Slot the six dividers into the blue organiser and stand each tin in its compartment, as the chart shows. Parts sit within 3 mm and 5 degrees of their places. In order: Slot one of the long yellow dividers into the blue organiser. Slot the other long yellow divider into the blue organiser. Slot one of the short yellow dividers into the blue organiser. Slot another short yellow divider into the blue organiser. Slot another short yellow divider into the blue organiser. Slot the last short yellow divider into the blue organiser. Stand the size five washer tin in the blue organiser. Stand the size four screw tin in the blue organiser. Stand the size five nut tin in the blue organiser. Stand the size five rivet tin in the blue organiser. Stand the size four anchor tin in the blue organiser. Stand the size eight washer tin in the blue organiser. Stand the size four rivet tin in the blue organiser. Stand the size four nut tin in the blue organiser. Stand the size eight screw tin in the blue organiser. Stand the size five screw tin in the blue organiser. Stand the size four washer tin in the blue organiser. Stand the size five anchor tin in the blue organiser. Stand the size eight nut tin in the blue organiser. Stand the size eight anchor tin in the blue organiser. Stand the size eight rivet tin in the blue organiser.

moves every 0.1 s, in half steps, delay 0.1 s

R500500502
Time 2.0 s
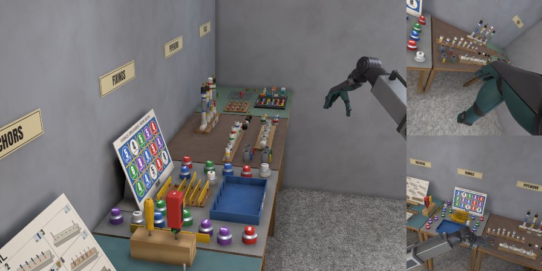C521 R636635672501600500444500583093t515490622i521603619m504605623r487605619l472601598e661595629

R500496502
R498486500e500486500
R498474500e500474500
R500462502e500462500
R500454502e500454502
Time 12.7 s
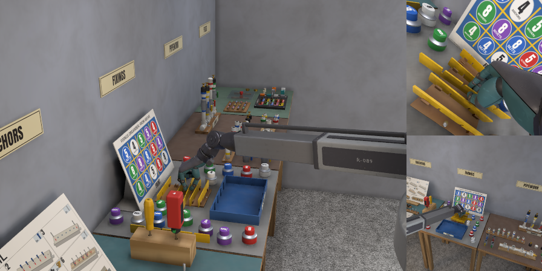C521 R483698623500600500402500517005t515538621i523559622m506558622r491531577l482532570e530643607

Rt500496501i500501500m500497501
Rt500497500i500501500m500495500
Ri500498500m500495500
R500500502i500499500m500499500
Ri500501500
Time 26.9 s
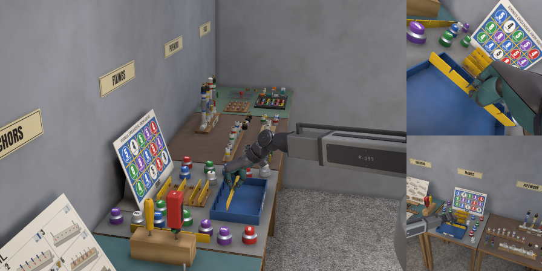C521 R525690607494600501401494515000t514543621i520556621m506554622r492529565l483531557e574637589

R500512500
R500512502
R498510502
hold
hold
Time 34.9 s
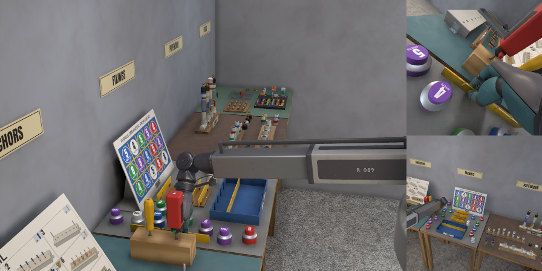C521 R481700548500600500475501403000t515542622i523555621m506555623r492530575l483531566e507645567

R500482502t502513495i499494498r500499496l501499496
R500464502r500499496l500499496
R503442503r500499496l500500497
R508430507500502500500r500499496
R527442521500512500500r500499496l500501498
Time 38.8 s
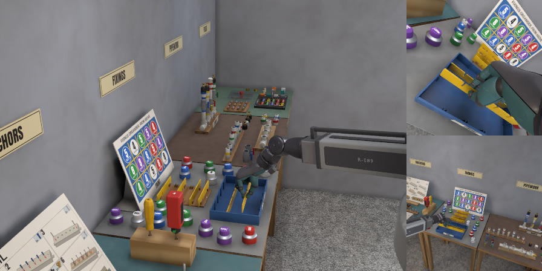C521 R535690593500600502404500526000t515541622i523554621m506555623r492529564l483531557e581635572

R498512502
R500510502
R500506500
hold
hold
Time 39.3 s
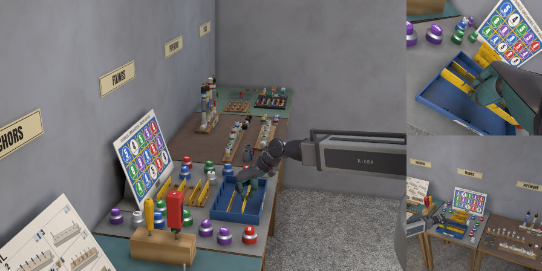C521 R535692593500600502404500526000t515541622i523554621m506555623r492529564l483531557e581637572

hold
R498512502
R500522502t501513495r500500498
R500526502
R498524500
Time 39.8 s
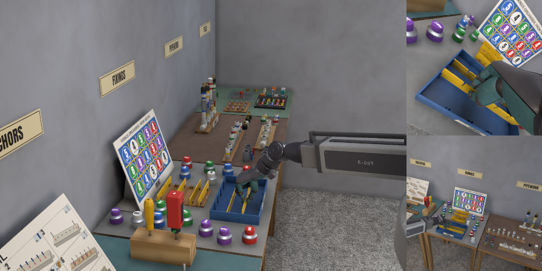C521 R535695593500600502404500526000t515541622i523554621m506555623r492529564l483531557e581639572

R498518500
R500510502t501510496i500496499m500495498r500500499
R500506502t500503499i500499500m500498500
Rt500499500i500501500m500501500r499500500l500500501
Rr499500500l499500500
Ri500501500m500501499r500500499l501500500
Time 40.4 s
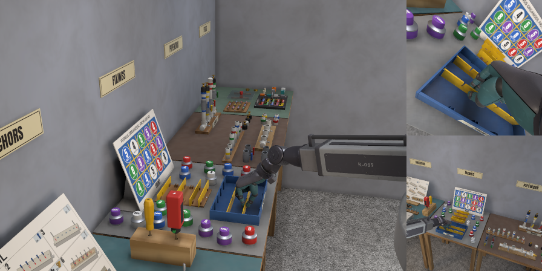C521 R535699593500600502404500526001t515539622i523555621m506556623r492529565l483531557e581642572

Rt500499500m500501500r500500499l501500500
Rt500497500i500503501m500503500
Rt500493499i500506501m500506500r500500503l500500502
Rt500495500i500505501m500504500l500500508
Rr500501509l500499508
Rl500500506
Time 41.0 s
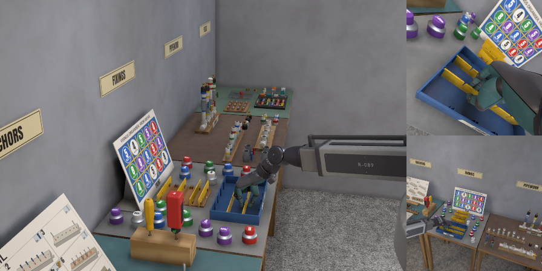C521 R535699593500600502404500526013t514533622i524561623m506561623r492529568l482531561e581642572

Rt501500500
Rr499501503l500501502
Rr499502504l500502506
hold
R498498500l500501502
R498486500l500500502
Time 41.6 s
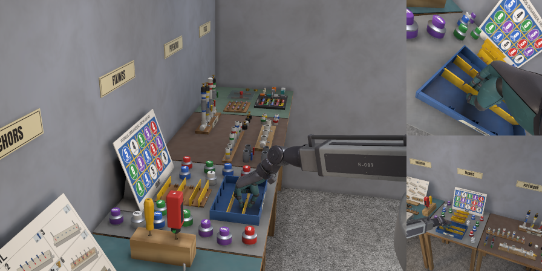C521 R535699593500600502404500526013t515533622i524561623m506561623r491531578l482532569e581642572

R500472502m501501500
R500456502
R497444503
R484450510
R468466521
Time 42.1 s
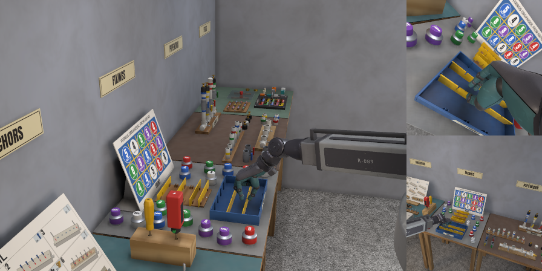C521 R535690593500600502404500526014t515533622i524561623m507562623r491532578l482532570e581635572

R444480537
R425488551498500500500
R414496557
R412500558498498500500
R412502558
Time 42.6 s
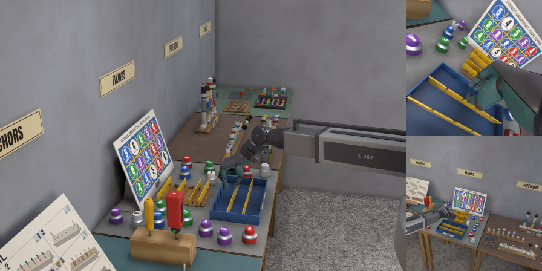C521 R519684603501600501404500526014t515533622i524561623m507562623r491532578l482532570e566631583

R414506556
R427518549
R441526539500498500500
R466528524
R488524509500500502500
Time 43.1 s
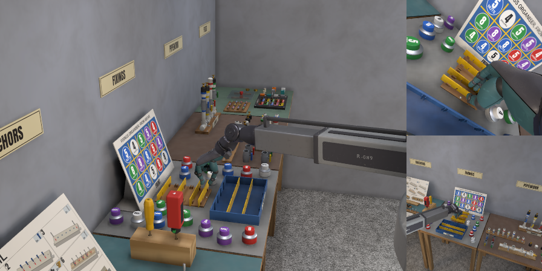C521 R498688616501600500403501525014t515533622i524561623m507562623r491532578l482532570e545634597

R498514500
R500506500
hold
hold
R500510502
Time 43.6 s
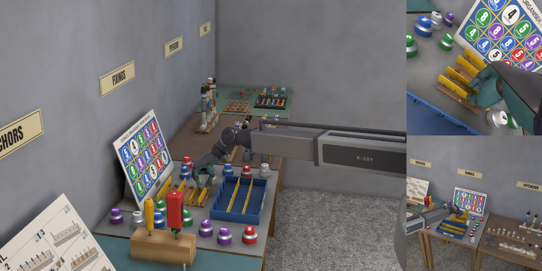C521 R496691617501600500403500525014t515533622i524561623m507562623r491532578l482532570e543637598

R500520502
R500528500
R500528500
R500522500
R500512502t500502500m500499500
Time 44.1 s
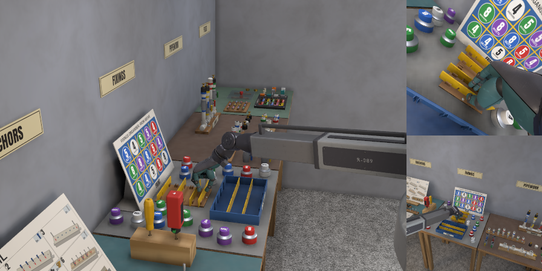C521 R497696617500600500403500525014t515533622i524561623m507562623r491532578l482532570e543641598

Rt500505500i500497500m500495500
Rt500505500
R500500500t500505500m500495500
Rt500505500i500496499m500495500
Rt500504500i500496499m500495500
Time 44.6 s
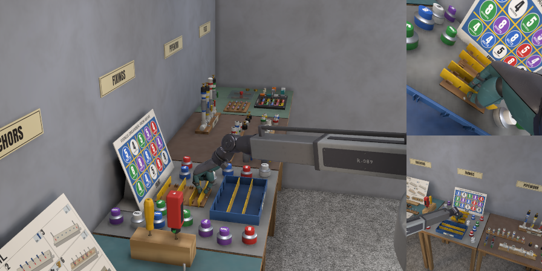C521 R497698617500600500403500525005t515538622i524559622m507557623r491532578l482532570e543643598

Rt500500499i500496499m499500500
Rt500499499i500497499
R500496500t500502499i500501500m500498499
R500484500t501508498i499500500m500495499r500499498l501500500
R500468502t501513495i499497499m500493497r500499496l501500497
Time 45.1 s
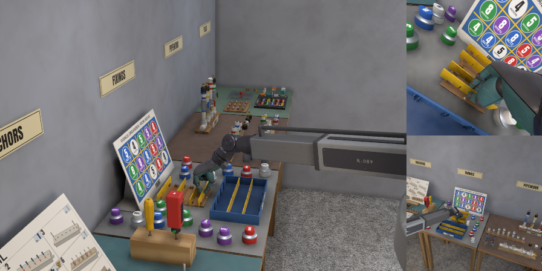C521 R497698617500600500403500525002t515538622i524555621m506555623r491532578l482532570e543642598

R502452502t501515494i499494498m499492496l502499496
R507444503500506500500m499492496r500499496l502499496
R524452507500520500500t501513495i499494498r500499496l502499496
R541468511500538500500r500499496l501499496
R552480513500554500500r500499496l501499496
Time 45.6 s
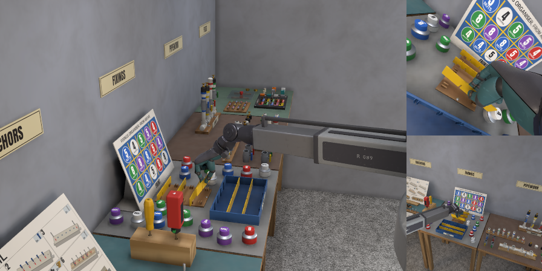C521 R499686618500600500405500531000t515541622i524555621m506554623r491530574l484531565e546632597

R554490513500564500500r500499496l501500497
R554496513500570498500r500499496l500500498
R552498515500572498500r500499496l500500498
R552500515500572500500
R554502515502572500500r500500496l500501499
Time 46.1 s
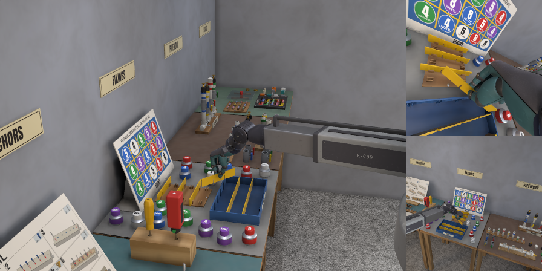C521 R513683622500600500438501579000t515541622i524555621m506554623r492529569l483530559e553629587

R554502515502572498500
R552502515500570498500r500500496l500501499
R552504515500568498500
R552508513500564498500
R550512512500548498500
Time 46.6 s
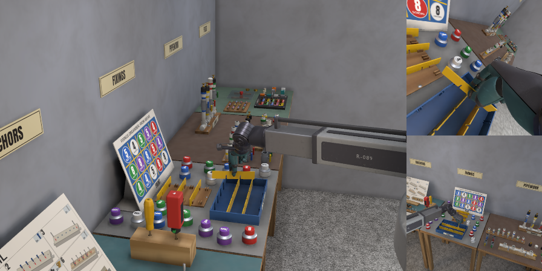C521 R528683626499600500499500600000t515541622i524555621m506554623r492529565l483531557e552630583

R544516513499532496500
R528520508500516498500
R511520504
R500514502
R498506500500500498500
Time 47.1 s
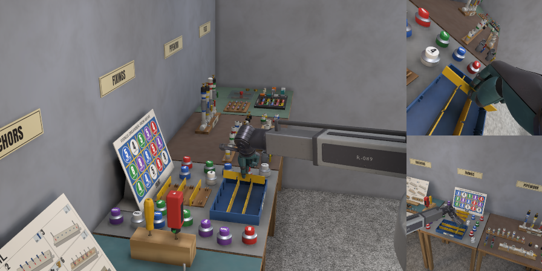C521 R537687628500600500525500597000t515541622i524555621m506554623r492528565l483531557e554633585

hold
hold
R500500500503492495500
R500502498505484493500
R500504498503488495500
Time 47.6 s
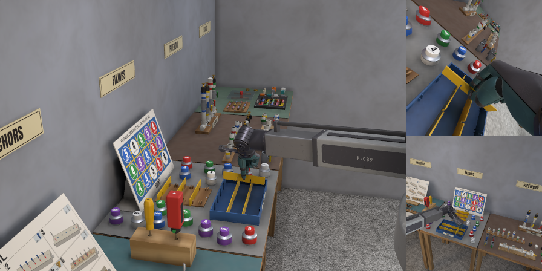C521 R537687628502600501522499597000t515541622i524555621m506554623r492528565l483531557e553634585

R500506500
R500508502
R500508502
R500506502
Rt501512495m499492496r500500498
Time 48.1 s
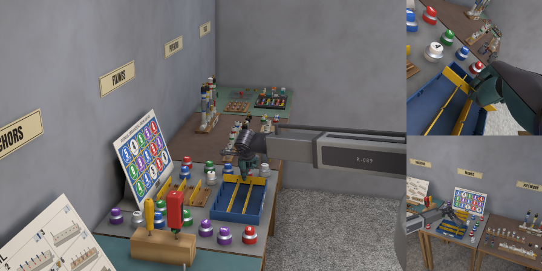C521 R537689628504600502517497598000t515541622i524555621m506554623r492528565l483531557e554636584

hold
R498500500
hold
R498500500502500500500
hold
R500506502
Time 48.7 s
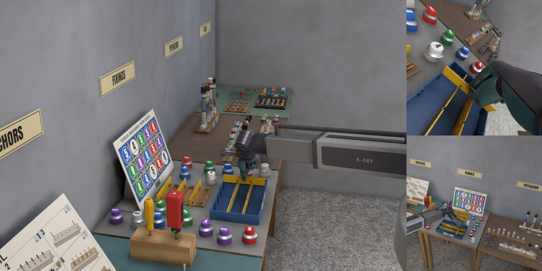C521 R537689628504600503517496598000t515541622i524555621m506554623r492528565l483531556e554636584

R500512502
R500514500
R500510500
hold
R498502502
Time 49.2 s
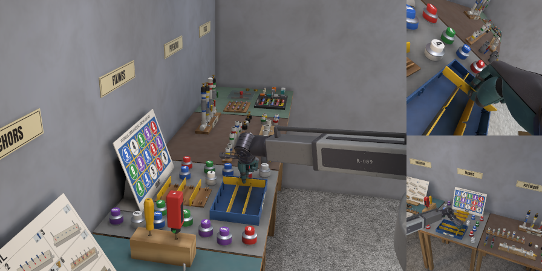C521 R537692628504600503517496598000t515541622i524555621m506554623r492528565l483531556e554638583

hold
hold
R500510500
R500522500
R500526500t500511496
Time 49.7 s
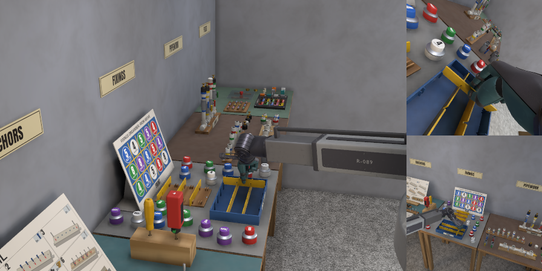C521 R537693628504600503517496598000t515541622i524555621m506554623r492528565l483531556e554639584

R500524502
R500518502
R500512500t500509497i499495499m500494497
Rt500503499i500499500m500498499r500500499
Rt500499500i500501500m500501500r500500499
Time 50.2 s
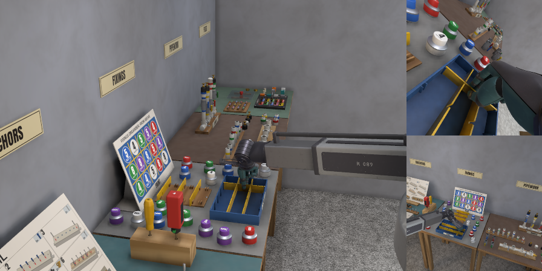C521 R537698628504600503517496598000t515541622i524555621m506554623r492528565l483531556e554644584

Rr499500500
Rt500499500i500502500m500501500r499500500
Rt500499500i501503501r500500499
Rt500497500i500503500m500503500r500500499
R498500502i500502500m500503500
Rt500496500i500502500m500504500r500500502l500500502
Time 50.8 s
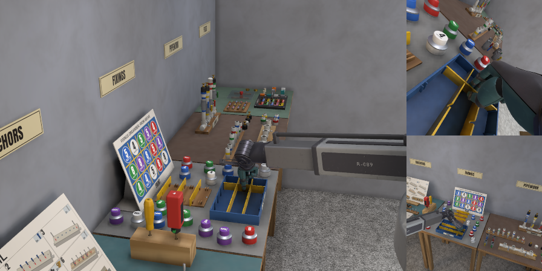C521 R537698628504600503517496598004t515538622i524559622m506556623r492528565l483531557e554644584

Rt500496500i500503500m500504500r500501505l500500505
Ri500504501r500501505l500501509
Rl500500506
Rr500501503l500500506
Ri500499500r500501503l500500505
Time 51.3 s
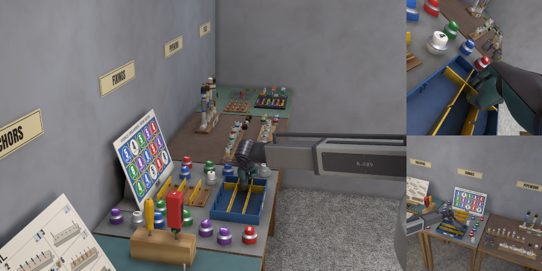C521 R537698628504600503517496598014t515533622i524564623m506562623r492529571l482531563e554644584

Ri500498500r500501503
Rr500501503
Rr499501503l500501502
R500498500l500501502
R500486500l500501502
R500472500
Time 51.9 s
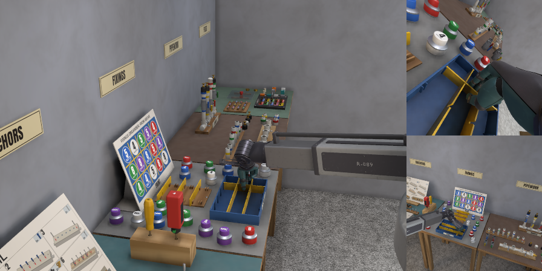C521 R537698628504600503517496598014t515533622i524562623m506562623r491531577l482532569e554644584

R500456502
R496446501500498500500
R481450498500494500500
R464466494500484500500
R445482493498464500500
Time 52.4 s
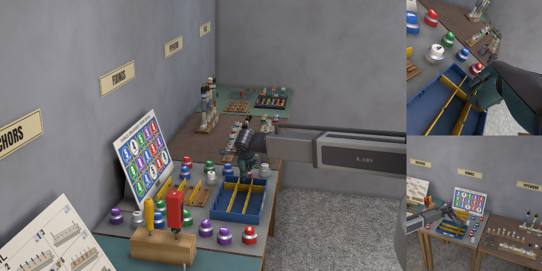C521 R536687628504600504515496599014t515533622i524562623m506562623r491532578l482532570e553634583

R433492492498446502500
R430496489498434502500
R430498489498428502500
R430498491498428502500
R430500491498428502500
